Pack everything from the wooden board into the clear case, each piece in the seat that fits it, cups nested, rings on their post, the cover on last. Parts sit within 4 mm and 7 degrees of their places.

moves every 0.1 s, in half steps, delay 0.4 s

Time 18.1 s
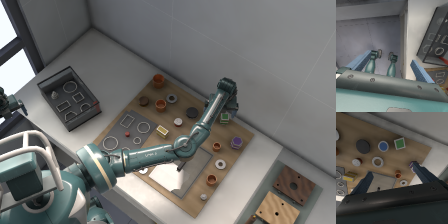C560 R568860462500600500600500491109e528816398 L354843440500600500582500558110e315797377

R510498511502536493500
R511498509502536493500
R511498509502536493500
R510500511503536495500
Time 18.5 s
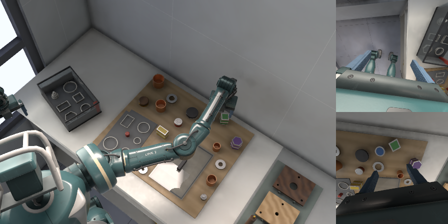C560 R570859464504600500595496469073e527816400 L354843440500600500582500558110e315797377

R510500509504534494500
R510500509504536492500
R511500509504536492500
R512500511504536494500
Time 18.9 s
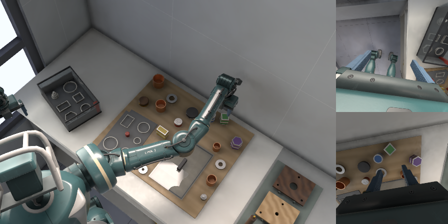C560 R572859466509600499582492444053e527815403 L354843440500600500582500558110e315797377

R511502509504534494500
R510504511504536494500
R510508511506536492500
R510512511506536492500
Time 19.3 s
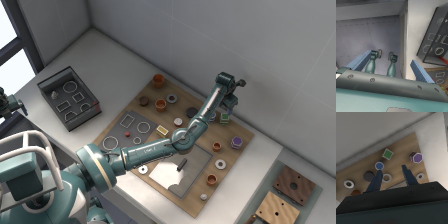C560 R574859468514599499563491423053e526815405 L354843440500600500582500558110e315797377

R511514509506536494500
R510518509508534493500
R510528509508534493500
R511540509508534493500
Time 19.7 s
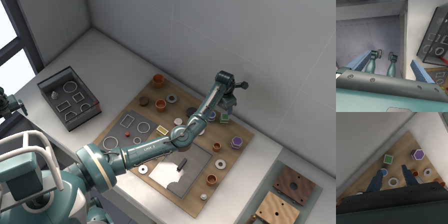C560 R577860470519598499540491409053e525816408 L354843440500600500582500558110e315797377

R510560509506532494500
R509572508507528496500
R506564504505516496500
R501544502502506499500
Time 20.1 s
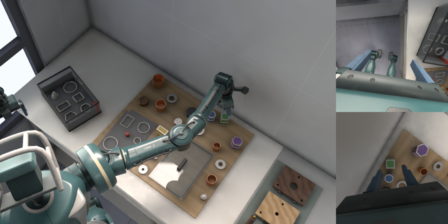C560 R579865473523597499514496401053e524817410 L354843440500600500582500558110e315797377

R500522500
R500506500
hold
hold
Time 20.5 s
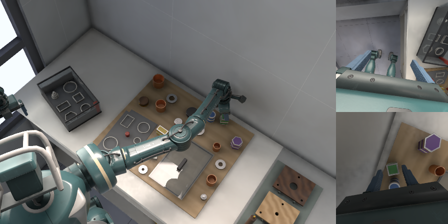C560 R580879474526597499497500400053e524821412 L354843440500600500582500558110e315797377

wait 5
R498510501
R497518499
R498522501
R500522500
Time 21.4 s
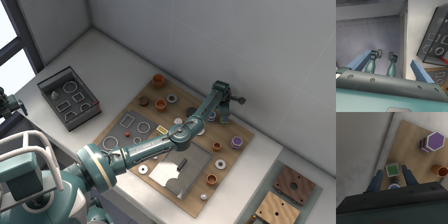C560 R580880474526597499497500400053e524821412 L354843440500600500582500558110e315797377

R498520501
R500516500
R500510500
hold
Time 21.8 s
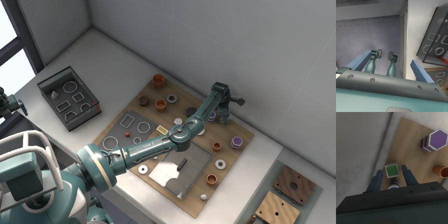C560 R580884474526597499497500400053e524822412 L354843440500600500582500558110e315797377

hold
R500500500502500499480
hold
hold
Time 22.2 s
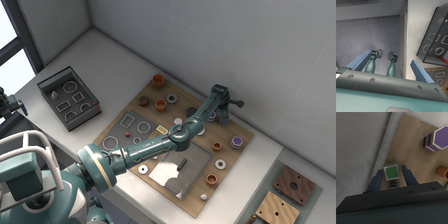C560 R580887474525597499497500400053e523823413 L354843440500600500582500558110e315797377

hold
hold
hold
hold
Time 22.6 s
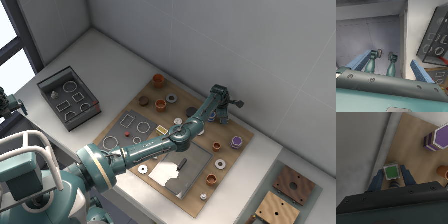C560 R580887474526597500497501400043e524823412 L354843440500600500582500558110e315797377

hold
R500482500
R498464501
R490438501
R476420504498498501500
R448420509498494501500
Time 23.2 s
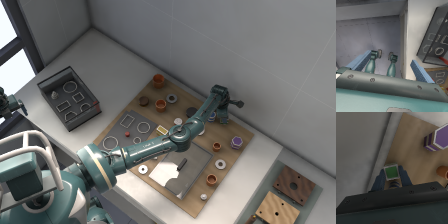C560 R580887474526597500497500400036e524823412 L354843440500600500582500558110e315797377

R422438514500490500500
R405460517500488500500
R397480520501488502500
R391492520499488503500
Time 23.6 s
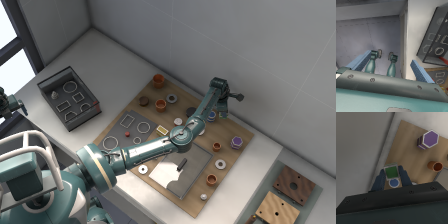C560 R576873475526597499498500400036e525820409 L354843440500600500582500558110e315797377

R390494518499488503500
R389494521501488502500e499508504
R389494521501488502500
R389494521499486503500
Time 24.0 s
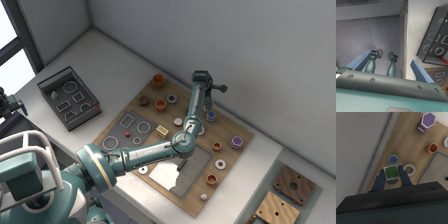C560 R555865478526597502507500400036e527817402 L354843440500600500582500558110e315797377

R391494520499488503500
R393494519501488502500
R390492518501486502500
R393492519501486502500
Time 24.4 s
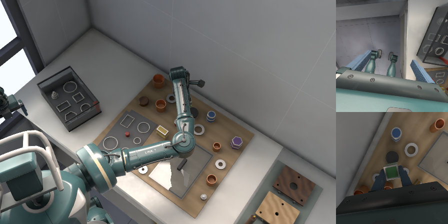C560 R531863482525597505517501401036e527817403 L354843440500600500582500558110e315797377

R393492519500488500500
R393492519500488500500
R393494519498488501500
R391492520499488503500
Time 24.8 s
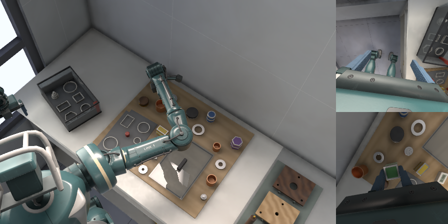C560 R507861485524597508526501404036e524817410 L354843440500600500582500558110e315797377

R393492519501488502500
R393492519502486499500
R393492519500486500500
R394492519500488500500
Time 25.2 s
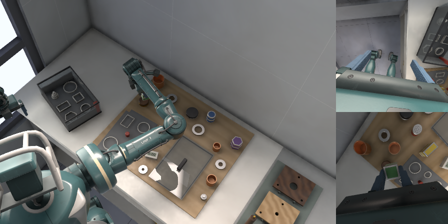C560 R484859489523597510535501406036e518819422 L354843440500600500582500558110e315797377

R394492519500488500500e434500560 Le500500500
R394492519502488499500e430496555
R391492520502488499500e424498555
R393494519500488500500e418500551
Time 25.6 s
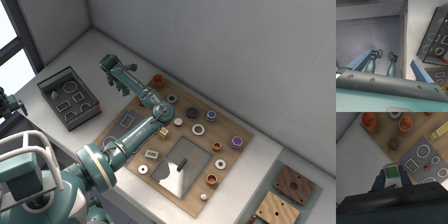C560 R460857493522597512544501410036e508821437 L354843440500600500582500558110e315797377

R394492519500488500500e415496543
R392492517502486499500e413482536 Le500500500
R393496519502486499500e409482531
R399510519503488501500e417490522
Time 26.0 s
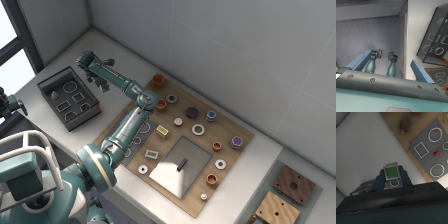C560 R437856496521597515552502415036e491821450 L354843440500600500582500558110e315797377

R412526515501490502500
R446536510500494500500
R480536504
R498524501
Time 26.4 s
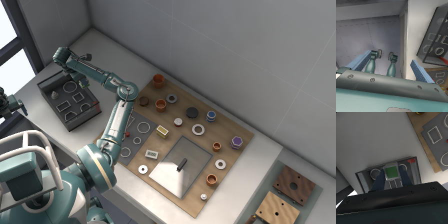C560 R413854500520596517560502420036e472818458 L354843440500600500582500558110e315797377

hold
R500500500
hold
hold
